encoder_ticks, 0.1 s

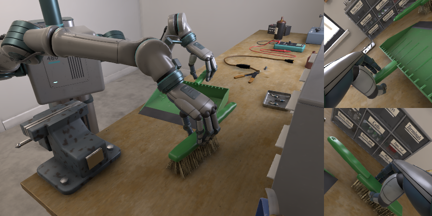R joints 117 -19 54 42 -46 -51 43, 649 225 59, 9 6 -99, 87 49 10, 31, tips 15 20 122, 21 67 123, 4 65 123, -13 63 120, -28 62 108. L joints 135 131 79 140 -77 -114 68, 337 458 50, 7 3 -100, -89 -46 -7, 39, tips 15 -21 122, 21 -75 123, 4 -75 123, -13 -75 120, -27 -77 107. Torso joints 698. Camera 1009 -64 395, -77 40 -50, 47 88 -3
3377,1836,2666,2530,1525,1466,2537,31,15,20,122,21,67,123,4,65,123,-13,63,120,-28,62,108,3585,3540,2948,3644,1172,755,2822,39,15,-21,122,21,-75,123,4,-75,123,-13,-75,120,-27,-77,107,698

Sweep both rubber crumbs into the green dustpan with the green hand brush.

3377,1836,2666,2530,1525,1466,2537,17,15,44,115,20,54,120,4,60,121,-12,57,118,-28,62,108,3585,3540,2948,3643,1172,755,2822,31,15,-24,122,21,-70,123,4,-70,123,-13,-69,120,-27,-72,108,698
